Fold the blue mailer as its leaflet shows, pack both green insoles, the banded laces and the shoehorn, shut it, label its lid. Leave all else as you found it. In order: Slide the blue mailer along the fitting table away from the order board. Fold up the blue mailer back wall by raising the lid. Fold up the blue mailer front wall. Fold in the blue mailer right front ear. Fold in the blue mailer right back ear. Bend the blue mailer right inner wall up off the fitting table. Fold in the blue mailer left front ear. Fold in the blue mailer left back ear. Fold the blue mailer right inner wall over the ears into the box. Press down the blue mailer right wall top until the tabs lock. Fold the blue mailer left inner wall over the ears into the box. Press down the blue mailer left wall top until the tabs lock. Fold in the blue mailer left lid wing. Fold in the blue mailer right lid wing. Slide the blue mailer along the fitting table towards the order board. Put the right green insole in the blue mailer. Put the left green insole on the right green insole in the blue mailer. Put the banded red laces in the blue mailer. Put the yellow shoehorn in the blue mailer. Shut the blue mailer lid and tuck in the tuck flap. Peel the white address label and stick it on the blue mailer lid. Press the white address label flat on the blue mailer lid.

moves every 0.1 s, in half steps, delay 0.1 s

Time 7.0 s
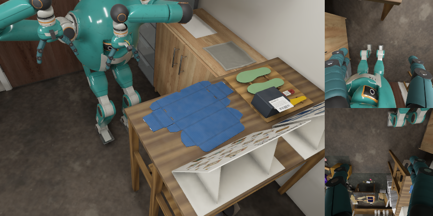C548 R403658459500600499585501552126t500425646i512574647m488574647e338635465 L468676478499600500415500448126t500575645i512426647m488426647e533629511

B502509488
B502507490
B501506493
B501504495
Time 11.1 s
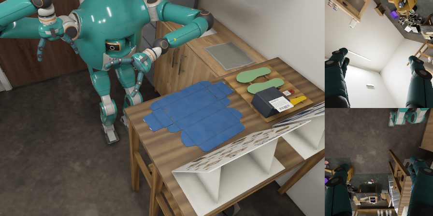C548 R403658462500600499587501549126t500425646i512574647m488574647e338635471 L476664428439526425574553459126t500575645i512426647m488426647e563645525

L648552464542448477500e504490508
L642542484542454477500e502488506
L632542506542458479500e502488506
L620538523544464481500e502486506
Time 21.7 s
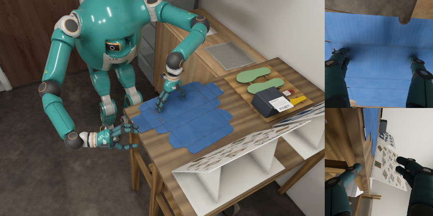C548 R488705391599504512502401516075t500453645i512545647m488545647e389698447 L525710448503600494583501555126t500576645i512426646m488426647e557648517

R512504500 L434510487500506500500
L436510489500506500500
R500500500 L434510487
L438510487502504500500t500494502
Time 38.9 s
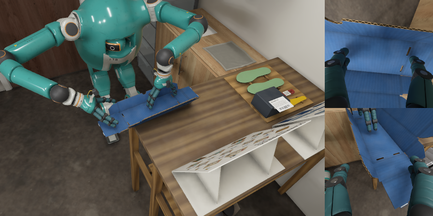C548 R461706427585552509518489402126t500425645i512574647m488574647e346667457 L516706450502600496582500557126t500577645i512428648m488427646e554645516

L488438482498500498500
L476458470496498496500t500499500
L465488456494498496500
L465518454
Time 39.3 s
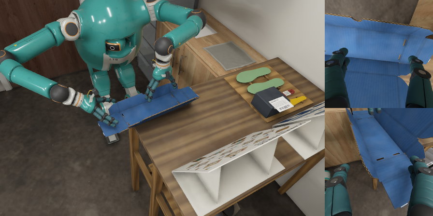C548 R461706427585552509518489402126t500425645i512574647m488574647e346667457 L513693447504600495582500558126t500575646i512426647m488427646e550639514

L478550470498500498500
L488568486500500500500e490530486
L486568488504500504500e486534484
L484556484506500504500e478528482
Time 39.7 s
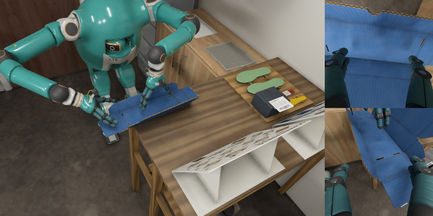C548 R461706427585552509518489402126t500425645i512574647m488574647e346667457 L508701440505600493581500558126t500575646i512426647m488427646e544643508

L488546490
L496530496
L500514500500500502500
L506508508
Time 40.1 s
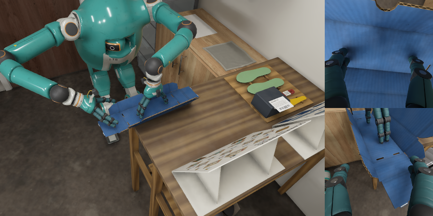C548 R461706427585552509518489402126t500425645i512574647m488574647e346667457 L505710438503600496581500558126t500575645i512426646m488427646e540648505

L516508520
L528508534
L535508542
L537508544
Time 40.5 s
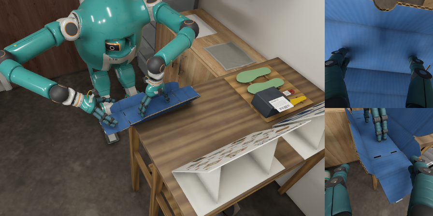C548 R460706427585552509518489402126t500425645i512574647m488574647e346667457 L508710441503600496582500558126t500575646i512425646m488426646e545648508

L535508542i500502501
L528508534502502500500
L518508520
Li500503501
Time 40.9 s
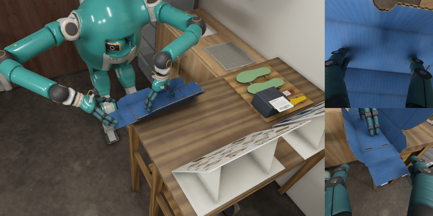C548 R461706427585552509518489402126t500425645i512574647m488574647e346667457 L514710449503600496582500557126t500575646i512424646m488426646e553648514

L504508504i500504502
Lm500500501
R508502498 Lt500501499i500505502
R528510498 L504512504
R544510489 L504514504t500502499
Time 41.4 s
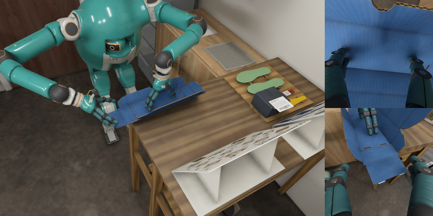C548 R461706427585552509518489402126t500425645i512574647m488574647e346668457 L515710450503600496582500557126t500574646i512424646m488425647e554648515

R546494473 Li500506502m500501500
R544480465500500502500
R550476473500502504500e548496469 Lt500501500
R558478487500504504500 Li500506502m500501500
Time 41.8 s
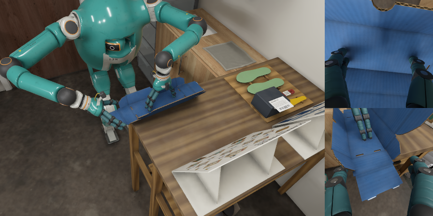C548 R470706423585553510518489402126t500424645i512574647m488574647e354672451 L515710450503600496582500557126t500576645i512424646m488426647e554648515

R558488507498504506500 Li500507502
R552498525498506510500 Lt500500501i500507503
R534510538500508512500 Lt500499501
R514512528500506508500 Lt500498501
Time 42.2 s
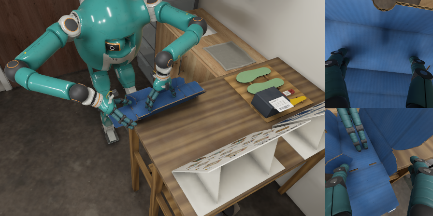C548 R482703424582557507516489402126t500425645i512574647m488574647e364671446 L515710450502600496582500557126t500577645i512425646m488426646e554648515

R494500494500500498500 Li500507503
R476492466502494492500
R454500465502488492500 Li500508503
R452512481504482500500 Lt500498501
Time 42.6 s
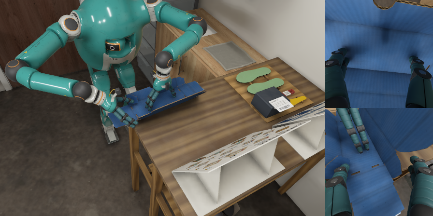C548 R481703424582557507516490402126t500425646i512574647m488574647e363670446 L515710450502600496582500557126t500576645i512425646m488426646e554648515

R476524500506470514500 Li500509503
R496524518508464522500 Lt500497501m500501501
R496512532508470522500e540492482
R492496540508482518500e514480492
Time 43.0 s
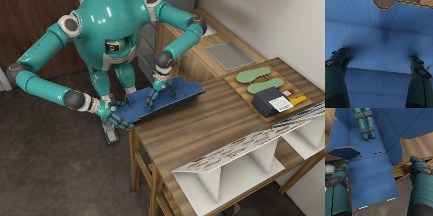C548 R475707424574562526535496407126t500425646i512574647m488574647e366674445 L515710450502600496582500557126t500576645i512425646m488426646e554648515

R501482550510498510500 Lt500497501
R515476556510508504500 Li500509503
R531478554508510500500 Lt500496501
R545488543506506496500i500497501 Lm500501500
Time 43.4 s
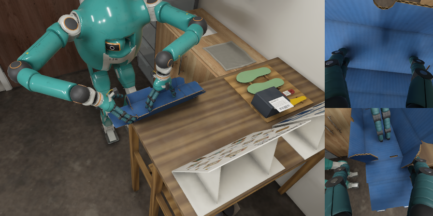C548 R475704434568566533539505408126t500425646i512576646m488574647e367670444 L515710450502600496582501557126t500576645i512425646m488426647e554648515

R552500529506502492500
R538504514 Lt500496502i500510504
R500502500500498500500i500497501 Lt500495502
R466496486498498504500
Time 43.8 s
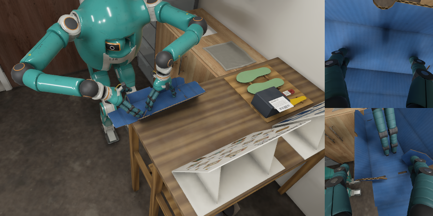C548 R484703441571562533537508407126t500425645i512574647m488574647e371672443 L515710450502600496582501557126t500576645i512425646m488426647e554648515

R446500471498498504500i500499500 Lt500495502
R436506463498498498500 L502514502
R422508465502496488500i500501500e436494531 Lt500495503
R410508473506494478500i500502500
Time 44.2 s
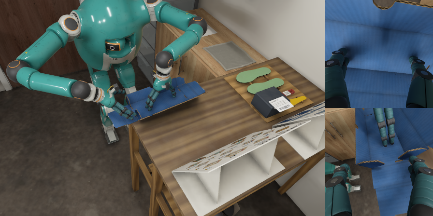C548 R474703436570563533538506408126t500425645i512572647m488574647e364670446 L515710450502600496582501557126t500576645i512425647m488426646e554648515

R404510477506494474500 Li500511503
R406520489508496472500
R414532505508498472500 Lt500494502
R424548523508498474500
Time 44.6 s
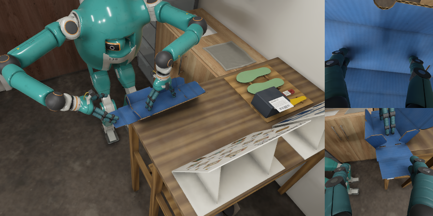C548 R454705432578549538542503409126t500425645i512574647m488574647e349671455 L515710450502600496582500557126t500576646i512426646m488426647e554648515

R438558537506498476500e453550553
R454560537506498480500e465574552
R482556526504500488500e486574536
R502542514e500552520 Lt500494502
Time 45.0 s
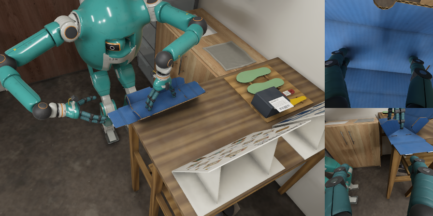C548 R440716438585533540543500410126t500425645i512574647m488574647e339681466 L515710450502600496582500557126t500576645i512426646m488426647e554648515

R506524506e504528508 Li500510504
Lt500493502
hold
hold
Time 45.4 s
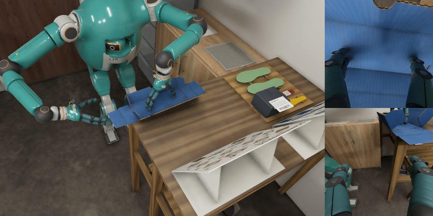C548 R440722440586531540542499409126t500425645i512574647m488574647e339688469 L515710450502600496582500557126t500575645i512426647m488426647e554648515

R518498510e504512502 Li500511504
R534490520e508520502
R536464520500500502500e504498494 Lt500493503
R528440512498500506500e500470486
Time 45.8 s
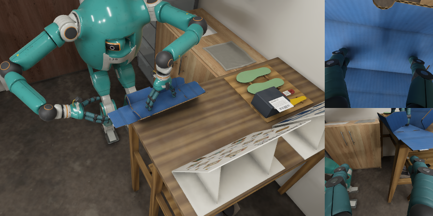C548 R444720443586531540542499409126t500425645i512574647m488574647e340690469 L515710450502600496582501557126t500575645i512426647m488426647e554648515

R528430506496500510500e502450478
R534428506494500512500i500500499
R542434509494500512500
R550442515492500512500
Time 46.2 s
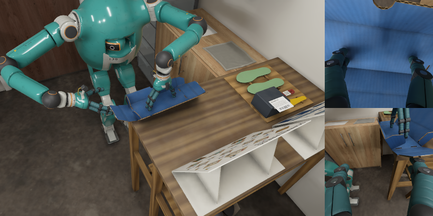C548 R451705445584539539542500409126t500425645i512573647m488574647e340681465 L515710450502600496582500557126t500575645i512426647m488426647e554648515

R560454521492500512500
R564466525494500512500
R558480525496500510500i500501500
R544492519 Li500511503
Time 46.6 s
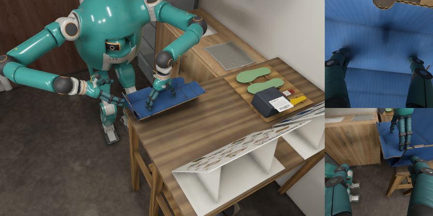C548 R463696450580548537542499409126t500425645i512574646m488574647e347674457 L515710450502600496582500557126t500575645i512426647m488426647e554648515

R504502500500500500500
R464510480502498494500e474498518
R434524465504498490500 Lt500493503
R427526453500496488500
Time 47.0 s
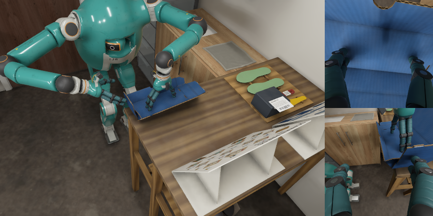C548 R461697449580546537543499410126t500425645i512575646m488574647e348673456 L515710450502600496582500557126t500575645i512426646m488426647e554648515

R455490437486488496500i500499501
R489450428472482504500
R509436436470482508500
R511452454478486508500i500499500
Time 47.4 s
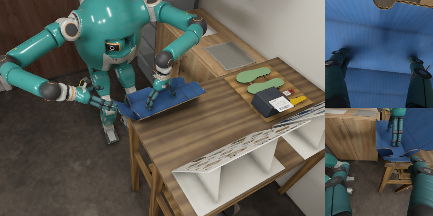C548 R454692435577550538551487415126t500425645i512575647m488574647e347673457 L515710450502600496582500557126t500575646i512426646m488426647e554648515

R506474474488492506500 Li500510504
R502490490494498502500
hold
R502502498
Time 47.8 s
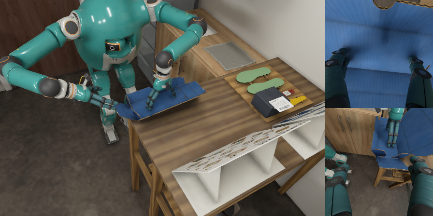C548 R454688431574556538555482419126t500425645i512574647m488574647e353671452 L515710450502600496582500557126t500575646i512426647m488426647e554648515

R504502500498498500500t500505500i500496500m500496500 L502510502
R512494504486490502500t500512500i500488500m500488500 L500492502
R524484512472480506500t500512500 L500468504500498500500e500474506
R540478520458466509500t500510499i500489499m500490499 L510438512498494506500t500498501
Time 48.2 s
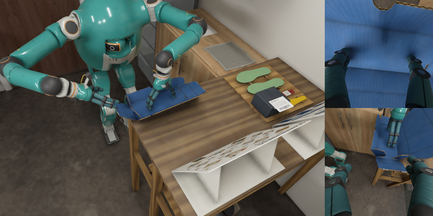C548 R456687431571559537560477423116t500433646i512566647m488566647e354671451 L515709450502600497582500557124t500570648i512432649m488426647e554648515

R552480523448454511500t500507500i500489500m500490500 L528420526496488512500t500504498i500495498m500499500
R566490519444446515500t500506500i500489500m500489500 L553428543496482520500t500506498i500492497
R576500515446442519500t500505500i500488500m500489500 L571444555494476526500t500505498i500491497
R582508513448440521500t500506500i500489500m500489500e628474464 L583458563494470532500
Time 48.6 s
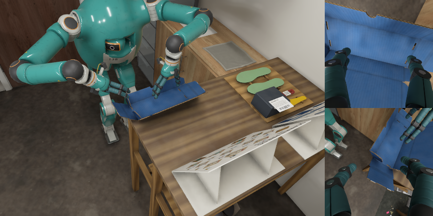C548 R468684435552578533583461460094t500442646i512553647m488554647e370668443 L522694457492599493575510565126t500573646i512430648m488425647e561641523

R584512515448440521500t500507500i500489500m500489500e628468476 L583466563494462536500m500501500
R588518519450440521500t500508500i500495500m500496500e632470488 L575482557496452540500
R594526525454444523500t500509500i500496500m500496500e636472500 L569498551499442542500
R598538531462458522500t500509500i500498500m500497500 L561512545501438544500
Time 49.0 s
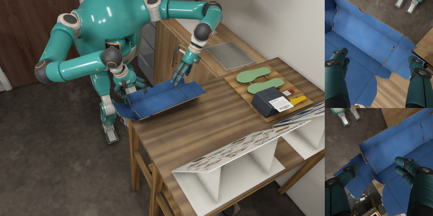C548 R486688439526595518594471515075t500450646i512542647m488544647e398662437 L538688469469594483545530584126t500575646i512426647m488426647e575642547

R598544535470472520500t500499500i500496500 L555516541501436546500e523512606
R594548539476478520500t500508500i500489499m500489499 L552518539501436546500e513502604
R590550539478482518500t500503500i500499500m500499500 L552518539501436544500
R566560529484488512500t500511499i500495499m500494499 L546526535501438546500
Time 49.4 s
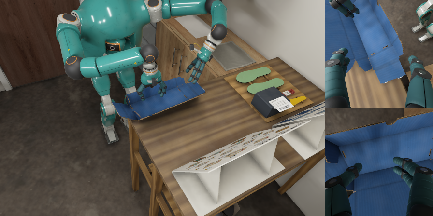C548 R506697447508600501591492540063t500457646i512536646m488538647e426659442 L550691478453580464490536593126t500575646i512426647m488426647e581645571

R538570518490494506500t500500499i500505500m500504500 L538538534501438548500
R514562506496498502500t500499500 L526552526501442548500
R502544500 L516560520499446548500
R498524498i500503501 L510556516498458540500
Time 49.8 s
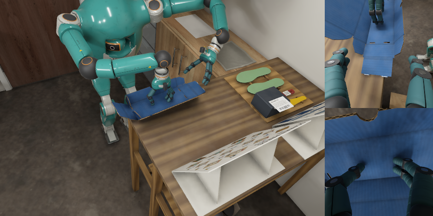C548 R514709450504600495590499544061t500460645i512537645m488539646e438663447 L557699484449563442441523577126t500575646i512426647m488426647e580645589

L508546510498468530500
Ri500504502 L504526502500482516500
Rt500498500 L500510498500494506500
Ri500505502
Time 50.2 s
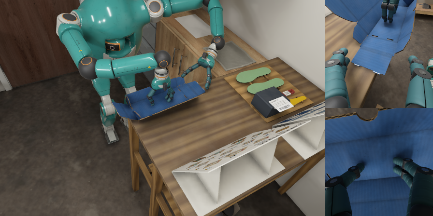C548 R514709450504600495590499544061t500460645i512538645m488539646e438663447 L558707486451553431423511563126t500575646i512426647m488426647e579646594

Rt500498501i500506503m500502501 L502500498
Rt500498501 L502500498
Ri500508502
Ri500508502
Ri500509502m500501500
Rt500497501i500510502 L502502496
hold
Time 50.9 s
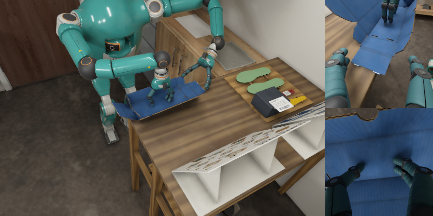C548 R514709450504600496590498544062t500459645i512537646m488541647e438663447 L558707486451553431423511563126t500575646i512426647m488426647e579647594

Ri500511502m500501499
Rm500500499
Rt500496501i500512502m500499500
Ri500513502m500499500 L496504486
L486512468
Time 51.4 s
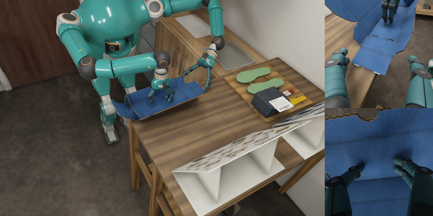C548 R514709450504600496590498544062t500460646i512538646m488541647e438663447 L558707485451553431423511563126t500575646i512426647m488426647e579647594

Ri500514502 L489508454
Rt500495500 L503494446
Ri500515502 L507480444
Rt500494500 L497476442502498498500
